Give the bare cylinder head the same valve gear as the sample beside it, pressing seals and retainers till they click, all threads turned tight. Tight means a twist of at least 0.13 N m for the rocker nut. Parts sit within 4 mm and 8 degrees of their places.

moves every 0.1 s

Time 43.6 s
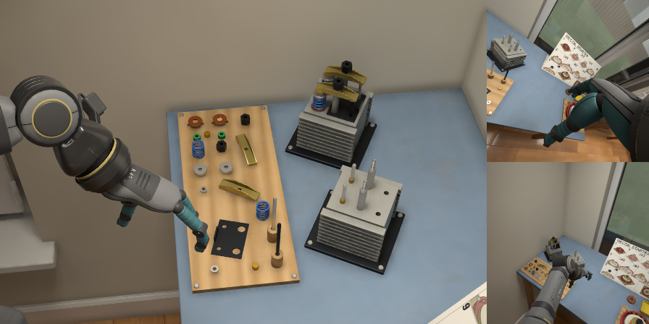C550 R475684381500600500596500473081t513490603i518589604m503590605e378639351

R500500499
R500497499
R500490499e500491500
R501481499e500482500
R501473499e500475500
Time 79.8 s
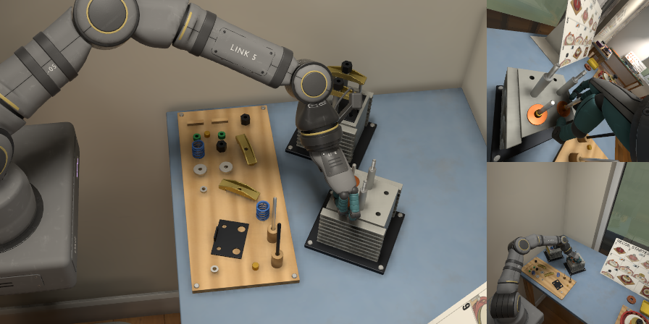C550 R539742434508600503531500405026t513513590i514566591m505536562e451668460

R500493499
R500489499
R500488499
hold
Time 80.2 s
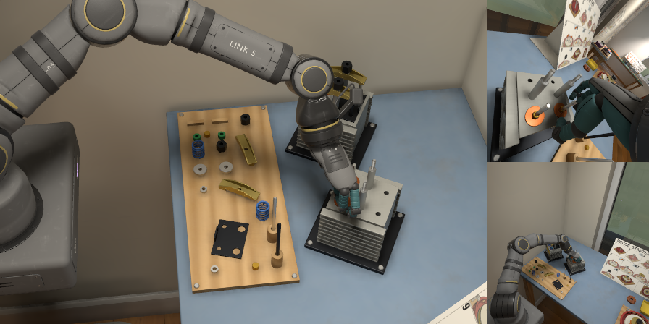C550 R539740434508600503532500405026t513513590i514566591m505536562e450666460

R500496499
hold
hold
Rt500500501i499501502m500500501
Rt501497507i500506508m500501510
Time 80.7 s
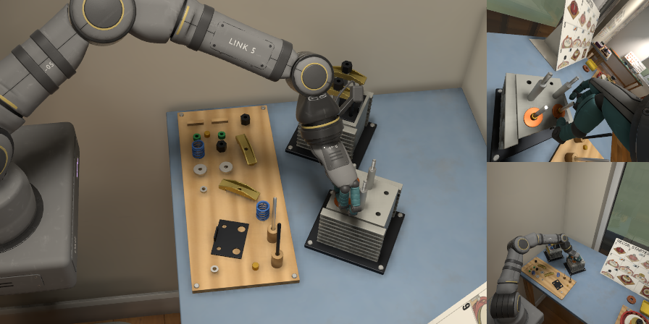C550 R539738434508600503531500405027t513512591i513567593m505536563e450666460

Rt501490512i502514513m499512530
Rt499482512i505519510m499531539
Rt500480507i504514505m500549532
Rt500487502i505506501m501539515
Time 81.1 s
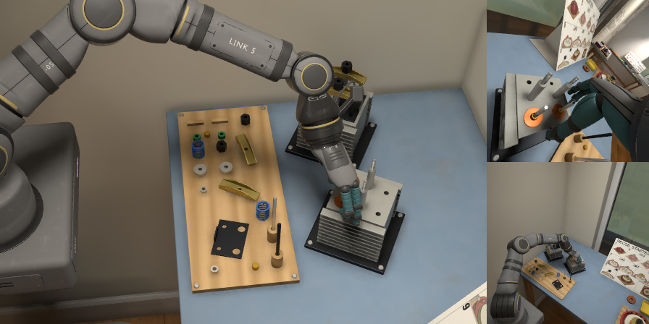C550 R539739434508600503531500405074t513493604i517587604m504572605e450666460

Rt500495500i503503500m501524503
Rt499498500m501512500
hold
hold
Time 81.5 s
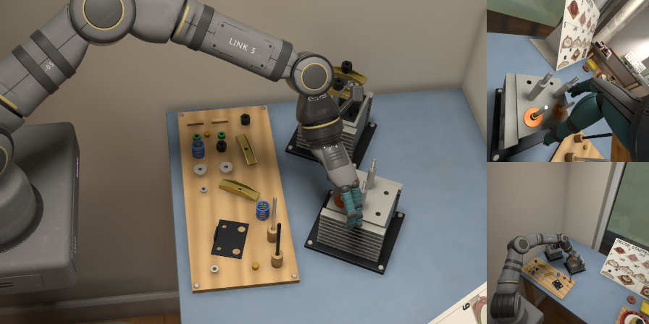C550 R539739434508600503531500405081t513490603i520589604m505590606e450666460

hold
R500493499t500510501i500495501m500495499
R500485499t500515501i500489501m500489499
R500475499t500516501i500488501m500489500
R500468500t500513500i500489500m500488500
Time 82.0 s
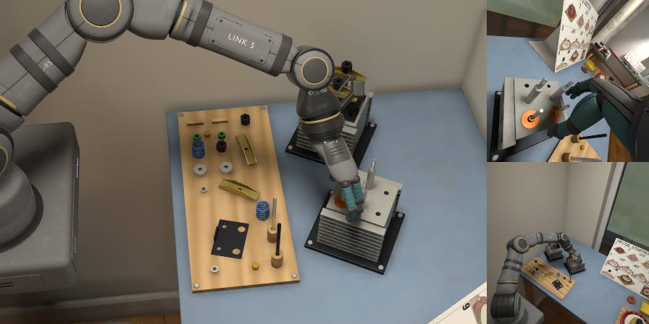C550 R539734434508600503531500405065t513503604i520579606m505581605e449664459

R500462500500497500500t500513500i500489500m500488500
R500460500500493500500t500514500i500490500m500488500
R499469499500487500500t500507500i500489500m500488500
R499482499500483501500t500504500i500489500m500488500
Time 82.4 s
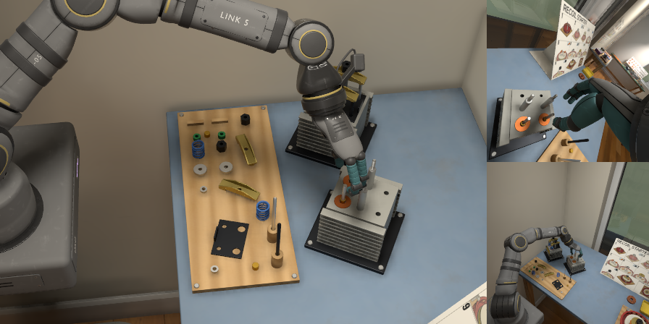C550 R539721434508600503538500408037t513517604i520567606m505567605e446656457

R499492500500479501500t500503500i500495500m500495500
R499496501500478501500i500494500m500495500
R498497502500478500500t500503500
R498498502500478500500i500497499
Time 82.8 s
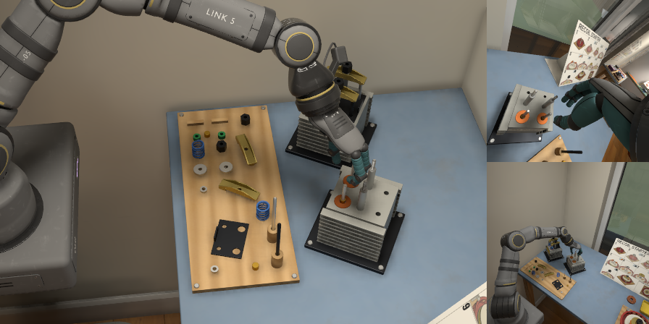C550 R538719434506600505561500421027t513519605i520559606m505559605e442650454

R497498502499478500500t500506499i500496499m500496499
R497498503499478500500t500501500i501500500m500499500
R496498504500478500500i500501500
R496498505500479501500
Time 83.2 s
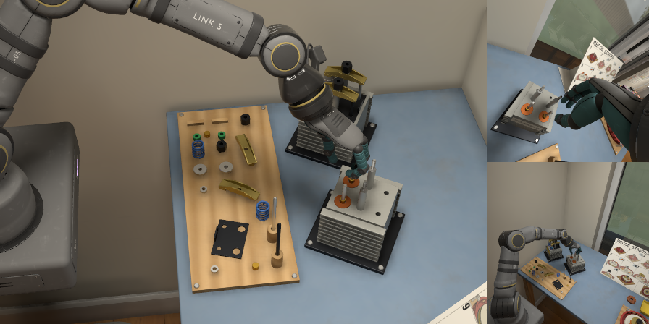C550 R537718436505600505580499441022t513522604i520557605m505557605e439644449

R494499506500479501500
R493500507500478501500
R492503508500478500500
R492506509500478500500
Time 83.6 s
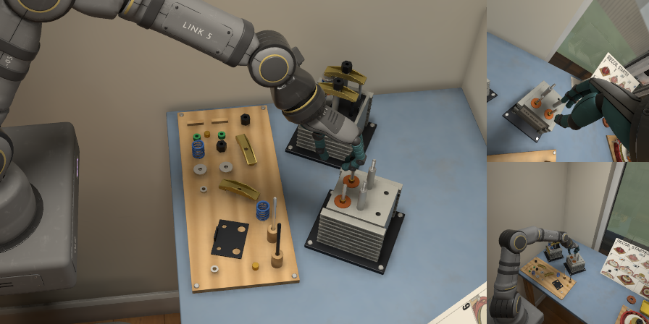C550 R535718438502600506592500461024t513521604i520558605m505557605e437639442

R490510511500478500500
R489513512500478500500
R487515514499478500500
R485516516499478500500
